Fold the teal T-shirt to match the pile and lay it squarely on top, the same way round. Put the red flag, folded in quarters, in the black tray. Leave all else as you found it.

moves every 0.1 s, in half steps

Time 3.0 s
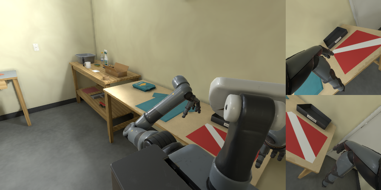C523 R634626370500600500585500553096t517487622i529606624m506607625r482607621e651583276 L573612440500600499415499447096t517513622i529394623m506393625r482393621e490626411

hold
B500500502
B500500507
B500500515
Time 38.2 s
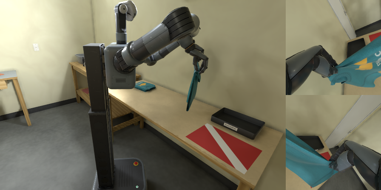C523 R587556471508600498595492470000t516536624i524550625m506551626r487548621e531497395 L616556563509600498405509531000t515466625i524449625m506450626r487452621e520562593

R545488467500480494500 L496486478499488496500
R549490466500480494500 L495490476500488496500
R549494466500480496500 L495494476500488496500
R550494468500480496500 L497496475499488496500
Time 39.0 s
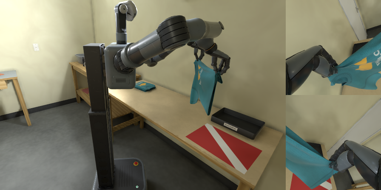C523 R609553456514599500599486500000t516536624i524550625m506551626r487548621e525504383 L614552552515599499402515512000t515466624i524449625m506450626r487452621e522564590

R536496477500484496500 L497496482499492496500
R528498483500490496500 L497498488499494498500
R517498489501494497500 L499498492499496498500
R507498495
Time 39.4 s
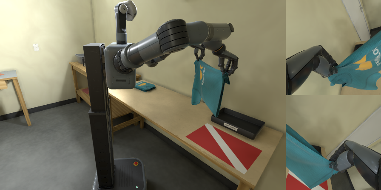C523 R617552451517599502598483511000t516536624i524550625m506551626r487548621e525506382 L614552548517598499402517506000t515466624i524449625m506450626r487452621e522564589

hold
hold
hold
R500500500500498500500
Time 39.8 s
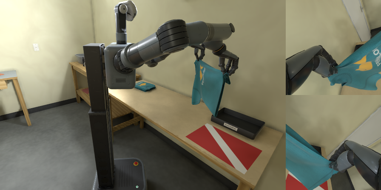C523 R617552451517599502598483511000t516536624i524550625m506551626r487548621e525506382 L614552548518598499402518506000t515466624i524449625m506450626r487452621e522564589

hold
B500500504
B500500514
B500500529
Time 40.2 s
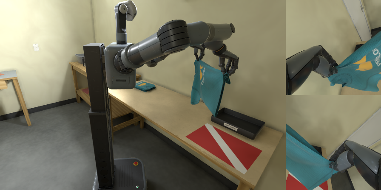C523 R618552452517599503598483512000t516536624i524550625m506551626r487548621e526506382 L614552549518598499402518505000t515466624i524449625m506450626r487452621e521564590

R500498506 L498500505 B500500543
R499498509 L497500510 B500500554
B500500563
R498498505 L497500503500498500500 B500500569
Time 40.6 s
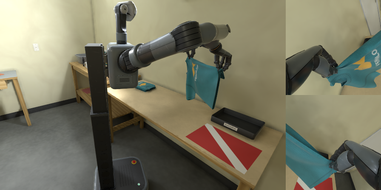C523 R621552479516599505594483528000t516536624i524550625m506551626r487548621e541506395 L601552575517598502402518489000t515466624i524449625m506450626r487452621e504564599

B500500573
L497498499 B500500574
B500500571
B500500566
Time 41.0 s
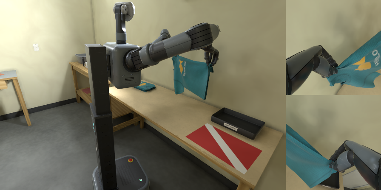C523 R618552516515599509586483548000t516536624i524550625m506550626r487548621e560506416 L578552604516598506407518467000t514466624i524449625m506450626r487452621e478564607

B500500559
B500500548
R500500496 B500500536
R502500493 L502498495 B500500521
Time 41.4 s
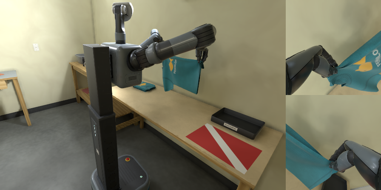C523 R611552541513599511578483561000t516536624i524550625m506550626r487548621e569506433 L558552622515598509413518453000t514466624i524449625m506450626r487452621e459564609

B500500509
R504500494 L504500494
L503500497
hold
